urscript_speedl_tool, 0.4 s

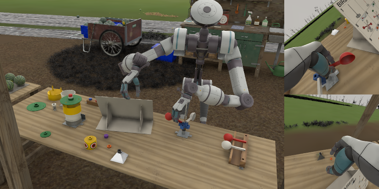R -52 743 1463, 20 93 -31, -85 1 -52, 50, tips 21 23 153, 30 93 154, 6 93 154. L 265 980 1552, -6 100 -7, 61 9 79, 6, tips 21 -43 153, 31 -68 154, 6 -70 155. Base. Camera 1085, 1 45 89, 100 -1 0

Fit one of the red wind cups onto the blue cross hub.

speedl(in_tool([0.000, 0.000, 0.000, 0.00, 0.00, 0.00]), a=5) # right
rq_move(147) # right
set_thumb([0.000, 0.000, 0.000]) # right
set_index([0.000, 0.000, 0.000]) # right
set_middle([0.000, 0.000, 0.000]) # right
speedl(in_tool([-0.007, 0.050, -0.005, -0.02, 0.07, 0.71]), a=5) # left
rq_move(255) # left
set_thumb([0.000, 0.000, 0.000]) # left
set_index([0.000, 0.000, 0.000]) # left
set_middle([0.000, 0.000, 0.000]) # left
set_base([0.000, 0.000, 0.000])
